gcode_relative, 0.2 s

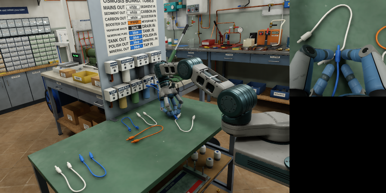R 552 50 32, -51 22 -83, 82 42 -39, 30, tips 0 -25 157, 24 0 156, 0 24 156, -24 0 156. Base. Camera -134 903 538, 69 -64 -34, -70 -71 -8

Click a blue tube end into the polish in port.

G91 G1 X0.3 Y0.5 Z-7.6 A0.0 B0.0 C0.0 S23.9
M100 (thumb) 0.0 3.0 1.2
M100 (index) -2.0 0.0 1.0
M100 (middle) 0.0 -2.3 0.9
M100 (ring) 2.3 0.0 0.9
